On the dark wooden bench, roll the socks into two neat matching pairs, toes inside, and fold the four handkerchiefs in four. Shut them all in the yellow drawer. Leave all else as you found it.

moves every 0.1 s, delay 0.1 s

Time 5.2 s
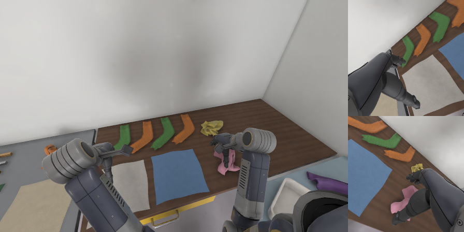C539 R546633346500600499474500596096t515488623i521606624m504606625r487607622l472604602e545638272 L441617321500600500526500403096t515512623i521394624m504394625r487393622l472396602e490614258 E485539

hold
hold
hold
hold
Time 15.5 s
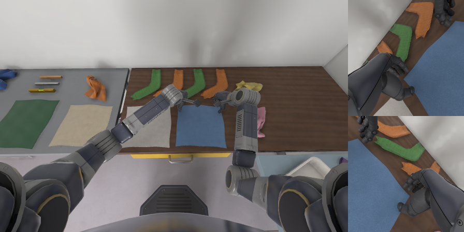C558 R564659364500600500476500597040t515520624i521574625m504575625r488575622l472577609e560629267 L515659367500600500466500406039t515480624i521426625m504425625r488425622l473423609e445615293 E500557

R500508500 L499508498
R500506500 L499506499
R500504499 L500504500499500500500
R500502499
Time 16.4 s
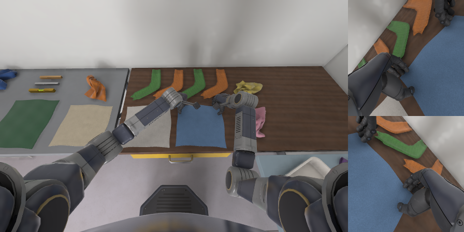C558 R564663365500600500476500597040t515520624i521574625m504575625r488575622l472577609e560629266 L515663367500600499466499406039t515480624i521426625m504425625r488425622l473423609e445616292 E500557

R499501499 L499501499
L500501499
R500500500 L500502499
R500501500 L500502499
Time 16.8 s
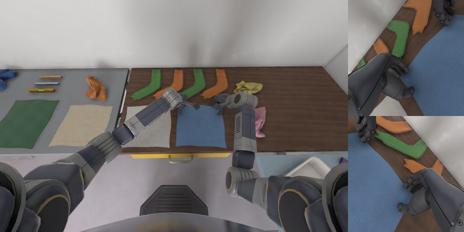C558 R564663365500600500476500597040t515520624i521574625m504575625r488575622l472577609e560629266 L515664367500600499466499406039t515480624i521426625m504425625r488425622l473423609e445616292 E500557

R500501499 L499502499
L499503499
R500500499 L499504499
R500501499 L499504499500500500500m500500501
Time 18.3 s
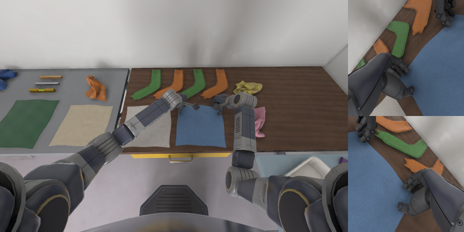C558 R564664365500600500476500597034t515522624i521570625m504571625r488571622l472573609e560629267 L515664368501600500465501406033t515478624i521430625m504430625r488429622l472427609e445616292 E500557

Rt500504500m500496500r500495500l500495500 Lt500496500r500505500l500505500
Rt500504500i500495500m500496500r500495500l500495500 Lt500495500i500506500m500505500r500505500l500505500
Rt500505500i500495500m500496500r500495500l500495500 Lt500495500i500506500m500505500r500505500l500505500
R500502499t500505500i500494500m500496500r500495500l500495500 Lt500495500i500507500m500505500r500505500l500505500
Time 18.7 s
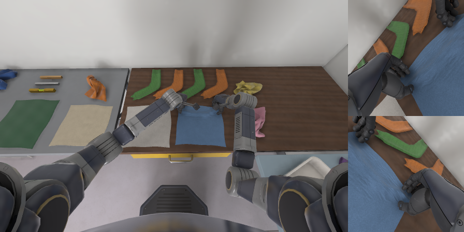C558 R564664365500600500476500597026t515525624i521566626m504566625r488565622l472567609e560629267 L516664368501600501465501406024t515474624i521434626m504435625r488436622l472433609e445616292 E500557

Rt500505500i500494500m500496501r500494500l500495500 Lt500495500i500507499m500505500r500505500l500505500
Rt500505500i500493500m500496501r500494500l500495500 L498504497t500495500i500508499m500505500r500505500l500505500
Rt500505500i499493499m500495500r500494500l500495500 Lt500495500i500503499m500505500r500505500l500505500
Rt500505500i499492499m500494499r500494500l500495500 Lt500495500m500505500r500505500l500505500
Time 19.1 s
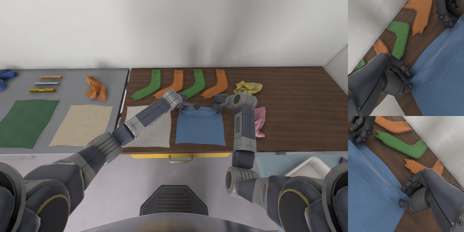C558 R564664366500600501476499597015t515530625i522560626m504561626r488557622l472560609e560629266 L516664367501600501465501406012t515468625i522440626m504442625r488442622l472440609e445616292 E500557

Rt500505500i499492500m500494500r500494500l500495500 Lt500494500m500505500r500505500l500505500
Rt500506500m500495500r500494500l501495500 L498504499t500494500m500505500r500506500l501505500
Rt500506500i500492499m500495500r500494500l501495500 Lt500493500m500505500r500506500l501505500
Rt500506500i500493498m500494500l500495500 Lt500492499m500506499r500505500l500505500
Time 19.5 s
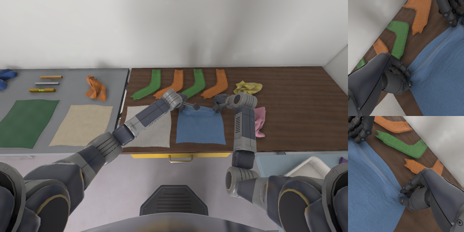C558 R564664366500600501476499597002t515536625i521553626m504554626r487550622l472554609e560629267 L516664367501600500465500406006t515464625i521441625m504447626r487449622l472446609e445616293 E500557

R500503499t500507500m500495500l500496500 L499504499t500495499m500504499r500501500
Rt500504499i500497499 Lt501481493i499508498m500506497l500500499
Rt501520493i499489496m500494497 Lt502468485i499515494m501509495l500499500
Rt503535483i498481491m501490494 L499503499t504462477i499520491m501511494
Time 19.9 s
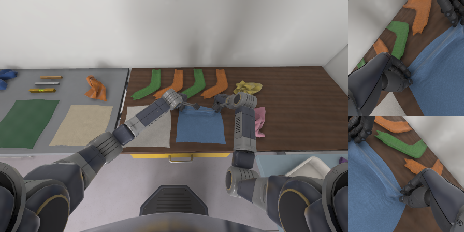C558 R564664366500600500476500597000t515537626i521551626m504551626r487547622l472549609e560629267 L516664368501600500465500406000t517457624i521442625m504451625r487451622l472450609e445616293 E500557

R500503498t506545475i497476488m501487493 Lt504464478
hold
R500502499 Lt503471482i493519492r500501500l501501500
Ri497475487m497488493
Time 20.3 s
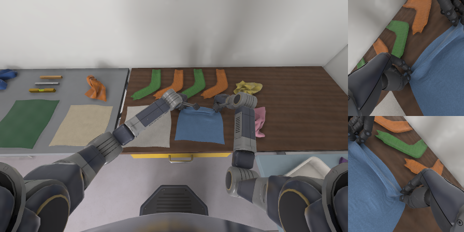C558 R564664365500600500476500597000t516539625i521551626m508550626r487547622l472549609e560629267 L515664367501600500465500406000t518449621i527443625m503456623r487451622l472449609e445616292 E500557

Lt503471482i494520491
L497504499i499523490l500501500
R500503499 L497504499i502525490
L496503499
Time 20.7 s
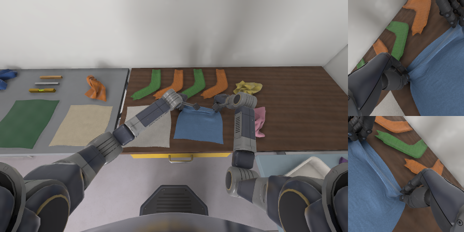C558 R564664365500600500476500597000t516539625i522551626m506551626r487547622l472549609e560629267 L516664367501600500465501406000t516446621i515438626m503456622r487452622l472450609e445616292 E500557

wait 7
R501502498
hold
R501503499
hold
hold
hold
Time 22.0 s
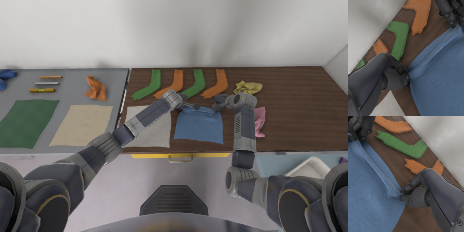C558 R564664366500600500476500597000t516539625i522551626m506551626r487547622l472549609e560629267 L516664367501600500465501406000t516446621i516438626m503457622r487452622l472450609e445616292 E500557

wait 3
R501500498 L497500499
R501497498 L497497499
R502493498 L497494499
R502489497 L497490498500500501500
R502487496 L497488497
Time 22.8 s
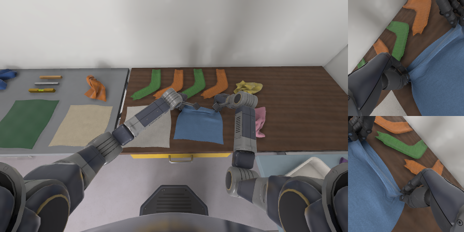C558 R564662364500600500475500597000t516539625i522551626m506551626r487547622l472549609e560629266 L515662366500600500465500406000t516446621i516438626m503457622r487452622l472450609e445616292 E500557

R501487495 L496487496500499501500
R502486494501500500500 L496486495501499501500
R502485492502500500500 L496486494502499500500
R502485490503500500500 L496486492503500500500
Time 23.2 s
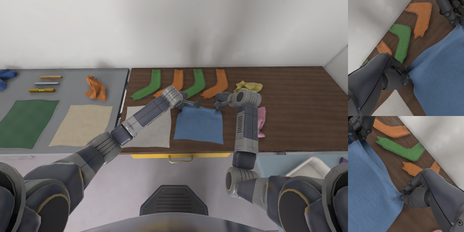C558 R564656362500600502475498597000t516539625i522551626m506551626r487547622l472549609e560629265 L515656364500600501466501406000t516446621i516438626m504457622r487452622l472450609e444617291 E500557

R502486489504500501500 L496486490504500499500
R502487488504500501500 L496488489
R501488488503500500500 L496489489503499500500
R501491489502500500500 L496491490503499500500
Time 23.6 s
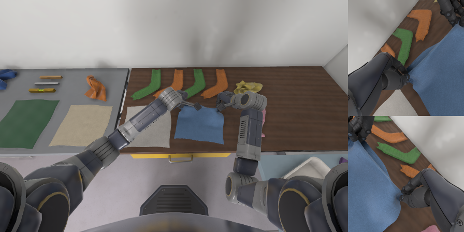C558 R564651358498600507475493597000t516540625i522551626m506551626r487547622l472549609e559631261 L515651360502600506465506406000t516446621i516438626m504457622r487452622l472450609e442619288 E500557

R501493490502500500500 L496493492
R502494491 L497495493502500500500
R502495493501500500500 L497496494
R502497495 L497497496
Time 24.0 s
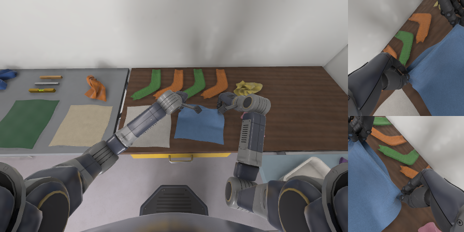C558 R563648355498600509475491596000t516539625i522551626m506551626r487547622l472549609e558631258 L515648357503600509465509407000t516446621i516438626m504457622r487452622l472450609e441621285 E500557

L497499498500499500500
hold
hold
R502499497501501500500 L497499498501500500500
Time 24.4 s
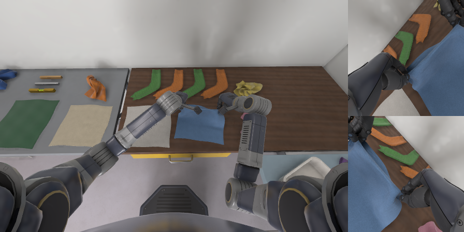C558 R563648355498600509475491596000t516539625i522551626m506551626r487547622l472549609e558631257 L515648357503600509465509407000t516446621i516438626m504457622r487452622l472450609e441621284 E500557

R501498494502501500500 L497498496502500500500
R501498492502501500500 L497498495502500500500
R501498491502502500500 L497499494502500500500
R501498491503502501500 L497499493502501499500
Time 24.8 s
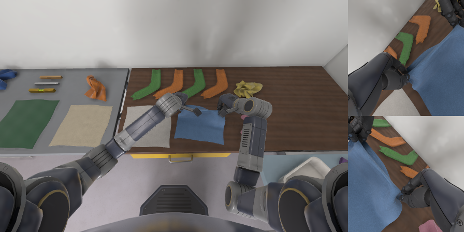C558 R563648352497599512476488596000t516539625i522551626m506551626r487547622l472549609e557632253 L514648355504599511465512407000t516446621i516438626m504457622r487452622l472450609e440622282 E500557

R501499490 L497499493503501499500
R501499489503502500500 L497499492503501499500e495504491
R500499487504502500500 L497499491503501499500
R500499486504502501500 L496499491504501499500
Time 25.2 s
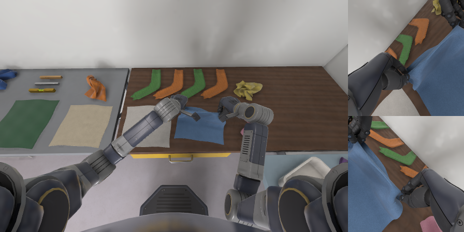C558 R562647348496599516479483596000t516539625i522551626m506551626r487547622l472549609e556632247 L514647351506599515463516408000t516446621i516438626m504457622r487452622l472450609e439624277 E500557

R500499486504502501500 L497499489504501499500
R500499485504502500500 L497499489504501499500
R500499485504503500500 L497500489504502499500
R499499485504503501500 L497500489504502499500
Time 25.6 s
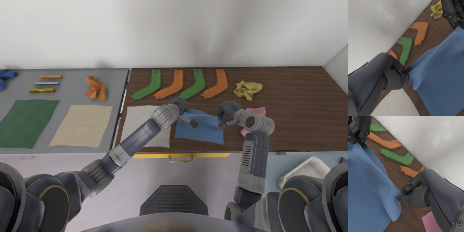C558 R562647342496597522482477596000t516539625i522551626m506551626r487547622l472549609e554632237 L514647347508598520461522411000t517446621i516437626m504457622r487452622l472450609e438628269 E500557

R499500485504502501500 L497500488504501498500r500501500
R499502485503501500500 L497502488503501499500
R498505486503501500500 L497505489503501499500
R498506487 L497507490
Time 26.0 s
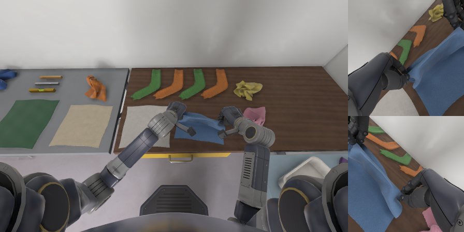C558 R561648337496596527485472595000t516539625i522551626m506551626r487547622l472549609e551630228 L513648343511596525460527413000t517446621i516437626m504457622r487453622l472450609e440631258 E500557

R499508487502500501500 L497508490502500499500
R499509488503500501500 L498509491502500499500
R499510489502501500500 L499509491502501499500
R499509490502501500500 L498509492502501499500
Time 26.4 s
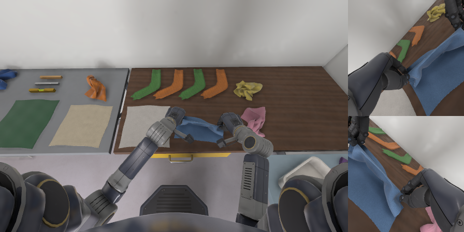C558 R561652332495595530486469594000t516539625i522551626m506551626r487547622l472549609e549628220 L512652339513595527460530414000t517446621i516437626m504457622r487453622l472450609e446632245 E500557

R498509491 L498509493502500499500
R499509493502500500500 L499508494502500500500
R499508494 L498508495e516497480
R499507494501501500500 L498507495501501499500e515497482
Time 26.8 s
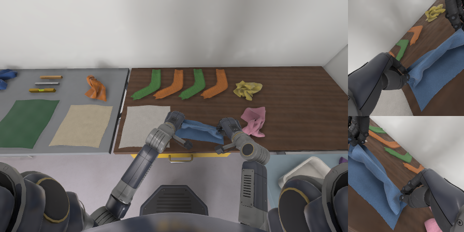C558 R560656329495594533486467593000t516539625i522551626m506551626r487547622l472549609e548626215 L512656337513595530460532415000t517446621i516437626m504457622r487453622l472450609e453632235 E500557

R499506494 L499506495
R500506495501500500500 L499506496501500500500
R500505496501500500500 L499505496
L498503497501500500500i504527489
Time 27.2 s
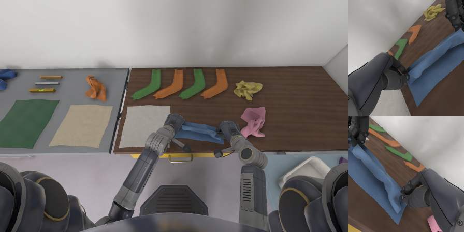C558 R560659328495594534487466593000t516539625i522551626m506551626r487547622l472549609e548624212 L511659335514594530459534415000t517446621i516437626m504457622r487453622l472450609e456630230 E500557

L499501499
Lm501504498
hold
hold
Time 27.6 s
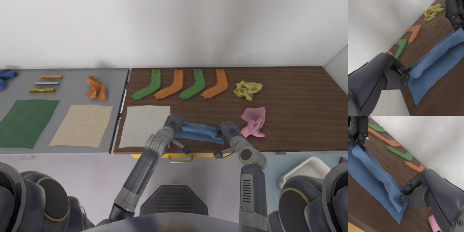C558 R560659328495594534487466593000t516539625i522551626m506551626r487547622l472549609e548624212 L511659335514594531459534415000t518446621i517437626m504460621r487453622l472450609e457630229 E500557

hold
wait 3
Le505499497
Le512497494
Le517496492
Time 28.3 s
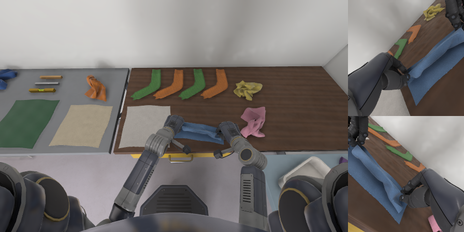C558 R560659328495594534487466593000t516539625i522551626m506551626r487547622l472549609e548624212 L511659335514594531459534415000t518446621i517437626m504460621r487453622l472450609e459630228 E500557

Le520495491
Le522493491
Le523492492
L500499500e521493494
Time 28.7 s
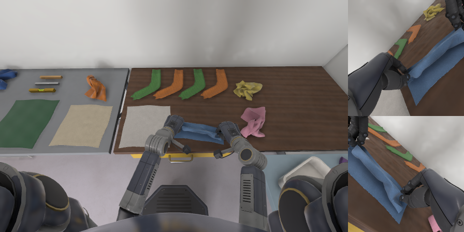C558 R560659328495594534487466593000t516539625i522551626m506551626r487547622l472549609e548624212 L511659335514594531459534415000t518446621i517437626m504460621r487453622l472450609e468627225 E500557

R499497501501500500500 L500496502501500500500e513496498
R500493504502500499500 L500493504502500500500
R500492506503500499500 L500492505503500500500
R500492507503500499500 L501492506503499500500
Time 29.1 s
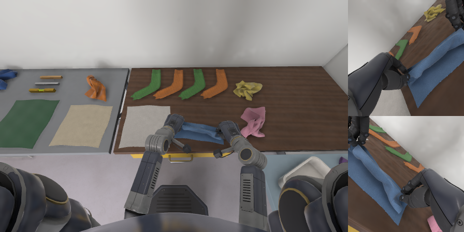C558 R560657329496593536486464592000t516539625i522551626m506551626r487547622l472549609e548625213 L511657337514593533459536416000t518446621i517437626m504460621r487453622l472450609e472626225 E500557

R500492507503500498500 L501492506503499501500
R500492507503500498500 L501492506504500501500
R500492507503501498500 L501492507504500500500
R500492508504501498500 L501492508504500500500
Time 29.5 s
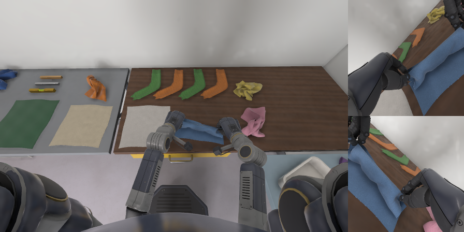C558 R560654333499592540486461591000t516539625i522551626m506551626r487547622l472549609e549626215 L512654340513592537459539418000t518446621i517437626m504460621r487453622l472450609e472627227 E500557

R500492509505500498500 L502493508505499501500
R500493508505500498500 L502494508506499501500
R500495508505500498500 L502494508506500501500
R499496508505500497500 L501495507506500501500
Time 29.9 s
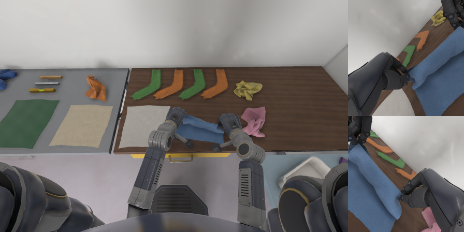C558 R561651337502589546485455588000t516539625i522551626m506551626r487547622l472549609e550626216 L513651344511589544459545420000t518446621i517437626m504460621r487453622l472450609e473627228 E500557

R499496508506501497500 L502496507506499501500
R500497507506501497500 L502497506507499501500
R500499505506500497500 L501499505507499501500
R499500504507500497500 L500501504508500501500
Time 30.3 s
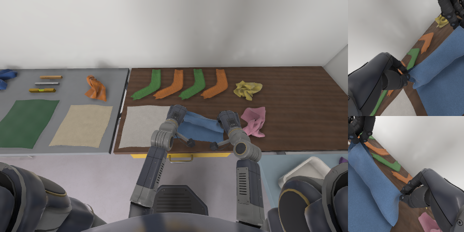C558 R561650341506585553483449584000t516539625i522551626m506551626r487547622l472549609e551627216 L514650348509585553459551424000t518446621i517437626m504460621r487453622l472450609e475626228 E500557

R498505502509500497500 L500506502509500500500
R499511501511500498500 L500511501510500499500
R499512499509500499500 L500511500509500498500
R501510498506501499500 L500508499507500499500
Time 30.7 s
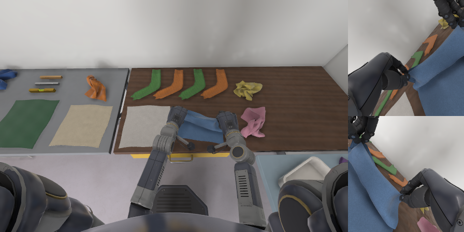C558 R561653343509576564481438576000t516539625i522551626m506550626r487547622l472549609e560625213 L514653350510577563460561432000t518446621i517437626m504460621r487453622l472450609e472627227 E500557

R500509498504501499500 L500507499505500499500
R499508499505500499500 L500507499505500499500
R499505500506500499500e550489512 L498506499505500499500
R498502499507500499500e537491512 L499505498506500499500
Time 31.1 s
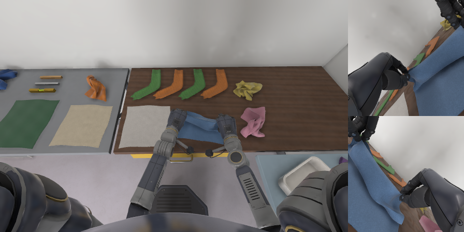C558 R561657343511571569481433572000t516539625i522550626m506550625r487547622l472549609e582621215 L514656350511571570461567437000t518446621i517437626m504460621r487453622l472450609e470627227 E500557

R497501496506500499500 L499504495506500499500
R497501492505499499500 L498502492505500500500
R497501490505499500500 L498501490504500500500
R497502489504500500500 L498501489504500499500
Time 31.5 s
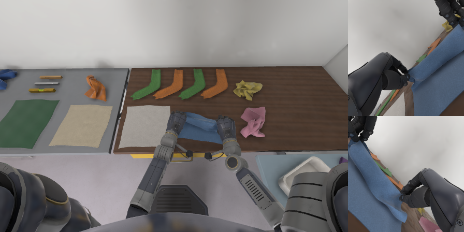C558 R561657341511565575480427566000t516539625i522550626m506550625r487547622l472549609e590618217 L514657348511565575461572443000t518446621i517437626m504460621r487453622l472450609e469627224 E500557

R497501489504500499500 L498501489504500499500
R497500489504500499500 L498501489503500500500
R498500489503500500500 L498501489503500500500
R498500490502500500500 L498500490
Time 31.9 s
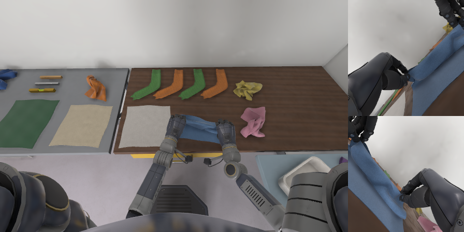C558 R560658337512561579479424562000t516539625i522550626m506550625r487547622l472549609e593616216 L513658344512561578462576447000t518446621i517437626m505460621r487453622l472450609e469626221 E500557

R498500490502500499500 L498500491502500499500
R498500491502500499500 L498500491503500499500
R498500493 L498500493
R499500497501500500500
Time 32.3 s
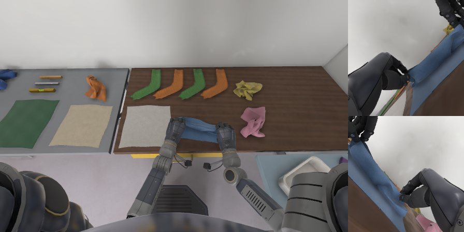C558 R559658333512558580479422559000t516539625i522550626m506550625r487547622l472549609e594614215 L512658340513558580463578450000t518446621i517437626m505460621r487453622l472450609e468625218 E500557

hold
hold
hold
hold
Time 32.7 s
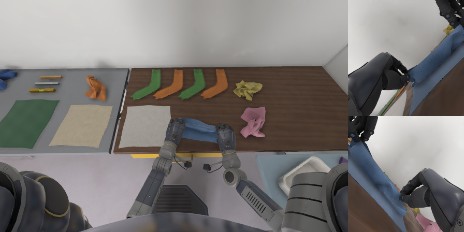C558 R559658333512558581479422559000t516539625i522550626m506550625r487547622l472549609e594615215 L512658340512558580462578450000t518446621i517437626m505460621r487453622l472450609e468625218 E500557

hold
Le494502501
Le488504503
Le486504504
Le487504504
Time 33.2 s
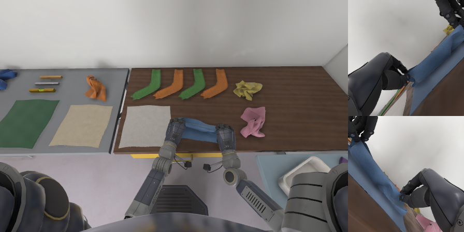C558 R559658333512558581479422559000t516539625i522550626m506550625r487547622l472549609e594614215 L512658340513558580462578450000t518446621i517437626m505460621r487453622l472450609e464626219 E500557

Le487504504
Le487504505
L500499499e487504505
Le487503506
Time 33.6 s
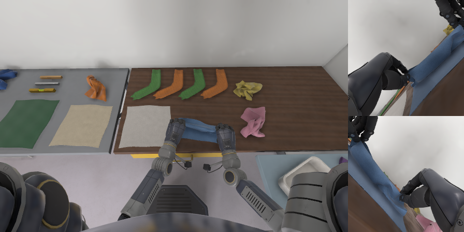C558 R559658333512558581479422559000t516539625i522550626m506550625r487547622l472549609e594615215 L512658340513558580463578450000t518446621i517437626m505460621r487453622l472450609e458628221 E500557

Le487503506
Le487503506
Le488503507
Le488502507
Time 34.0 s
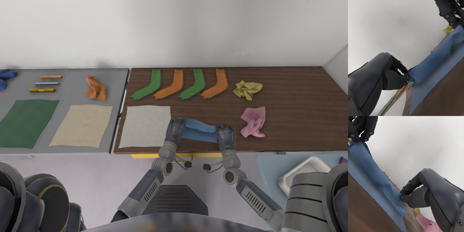C558 R559658333512558581479422559000t516539625i522550626m506550625r487547622l472549609e594615215 L512658340513558580462578450000t518446621i517437626m505460621r487453622l472450609e453629224 E500557

Le489502507
Le489502507
Le489502507
Le490502507
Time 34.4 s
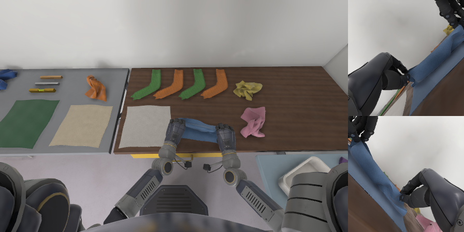C558 R559658333512558581479422559000t516539625i522550626m506550625r487547622l472549609e594615215 L512658340513558580462578450000t518446621i517437626m505460621r487453622l472450609e448630227 E500557

Le491501507
Le492501507
Le492501506
hold
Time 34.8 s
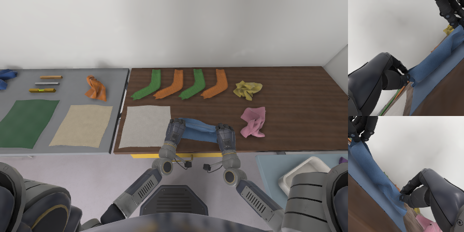C558 R560658333512558581479422559000t516539625i522550626m506550625r487547622l472549609e594615215 L512658340513558580462578449000t518446621i517437626m505460621r487453622l472450609e444630230 E500557

R500497501499500500500 L499496501499499500500e497500504
R500494504497499500500 L499494502497498500500
R500492505496498500500 L500492501496498500500
R500491505496498500500 L500492502496498501500
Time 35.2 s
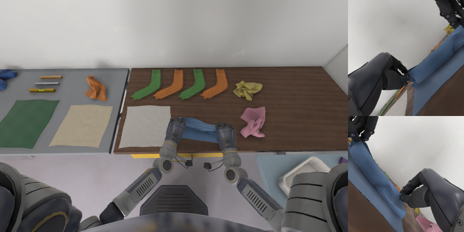C558 R560656334511561579478424562000t516539625i522550626m506550625r487547622l472549609e594614214 L512656341511561578464576446000t518446621i517437626m505460621r487453622l472450609e444631231 E500557

R501491506495499501500e498500497 L500491502496498501500
R500490507495498501500 L500489502495498500500
R500488507495498500500 L500488503495498500500
R500488507494498500500 L500488503494498500500
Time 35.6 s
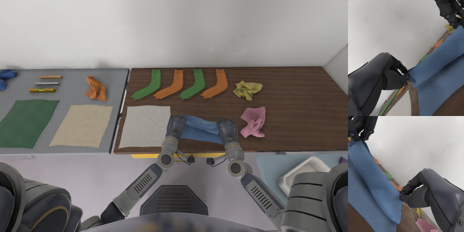C558 R560652337508567574477429567000t516539625i522550626m506550625r487547622l472549609e591615213 L513652342508567574465571439000t518446621i517437626m505460621r487453622l472450609e445631231 E500557

R501491506494499500500 L500490502495498500500
R500493504496499500500 L500492502496499500500
R498493502497498501500 L500493502497499500500
R496494501497498501500e453513496 L500494501497499500500
